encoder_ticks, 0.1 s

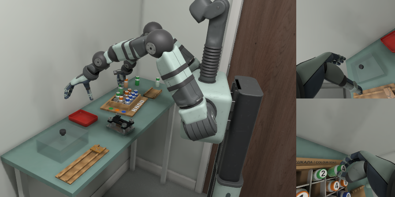R joints 132 4 -32 103 2 -1 37, 500 -481 116, 0 -2 -100, 54 -84 2, 16, tips 13 24 104, 21 53 105, 6 54 105, -8 36 47. L joints 151 -6 33 93 30 -21 8, 561 29 271, 0 0 -100, -100 0 0, 81, tips 13 10 103, 18 -89 104, 3 -89 105, -11 -90 102. Torso joints 749. Base. Camera 160 1061 825, 10 -89 -45, -99 -15 8
3549,2091,1685,3220,2071,2032,2474,16,13,24,104,21,53,105,6,54,105,-8,36,47,3764,1984,2422,3107,2387,1810,2137,81,13,10,103,18,-89,104,3,-89,105,-11,-90,102,749,0,0,2048

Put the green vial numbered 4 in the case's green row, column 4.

3505,2105,1700,3211,2080,2068,2489,2,16,42,98,19,44,102,5,45,101,-8,37,47,3765,1984,2422,3109,2387,1811,2137,81,13,10,103,18,-89,104,3,-89,105,-11,-90,102,749,0,0,2048
